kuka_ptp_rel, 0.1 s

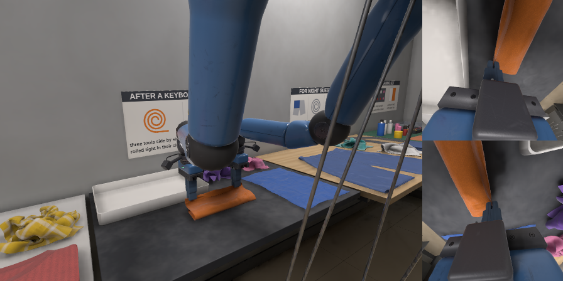R joints -13 17 77 0 -93 -76, 527 -109 52, 0 0 -100, 100 0 0, 2. L joints -17 18 74 0 -93 -74, 529 81 52, 0 0 -100, -100 0 0, 2. Torso joints 767. Base. Camera -127 381 388, 84 -50 -20, -51 -86 -4

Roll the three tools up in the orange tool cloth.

R: PTP_REL {A1 0.00, A2 0.10, A3 -0.53, A4 0.00, A5 0.44, A6 0.00}
R: GRIP(2.9)
L: PTP_REL {A1 -0.01, A2 0.10, A3 -0.54, A4 0.00, A5 0.44, A6 0.00}
L: GRIP(2.9)
